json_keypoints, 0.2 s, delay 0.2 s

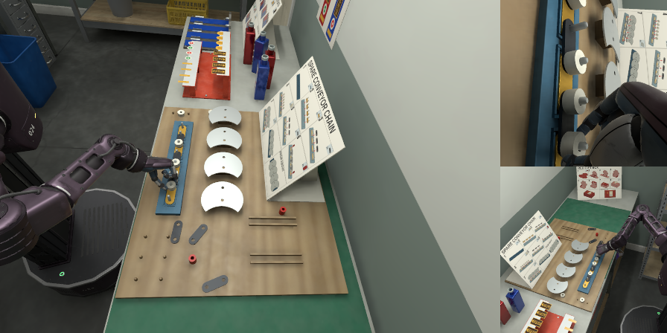R 471 -251 869, 25 -45 -86, 88 48 0, 13, tips 13 22 104, 13 56 105, 5 38 55, -9 35 49, -18 34 44. Base. Camera 500 -714 1527, 27 56 -78, 95 -31 11
{"arm": {"points": [441.3, -197.5, 972.2, 456.4, -259.4, 869.2, 485.0, -243.6, 869.1], "thumb": [12.9, 21.7, 104.5], "index": [12.7, 56.4, 105.4], "middle": [5.2, 37.6, 54.6], "ring": [-8.6, 35.3, 48.5], "little": [-18.4, 34.1, 44.4]}, "base": [0.0, 0.0, 0.000]}

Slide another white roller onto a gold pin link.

{"arm": {"points": [441.3, -197.6, 972.4, 455.0, -260.3, 869.4, 486.5, -242.9, 869.3], "thumb": [12.9, 18.4, 104.5], "index": [12.5, 59.8, 105.4], "middle": [5.2, 37.6, 54.5], "ring": [-8.7, 35.7, 48.8], "little": [-17.9, 34.3, 45.1]}, "base": [0.1, -0.1, 0.000]}
